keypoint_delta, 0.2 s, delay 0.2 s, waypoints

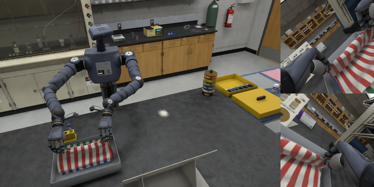R -473 770 685, 9 90 -43, 19 -44 -88, 0, tips 14 37 125, 22 51 126, 4 51 126, -13 48 122, -28 49 109. L -255 770 755, -1 90 -44, 3 44 90, 0, tips 14 -38 125, 17 -51 126, 3 -53 125, -13 -47 121, -28 -49 110. Base. Camera 899, -3 52 85, 100 5 0

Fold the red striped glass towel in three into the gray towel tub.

R498503507498502505498503505t503523491i497486495m500493496r500500500l500501500 L498502506498502507498503506t504474489i502515494m501506497r500500500l500499500 B500500499
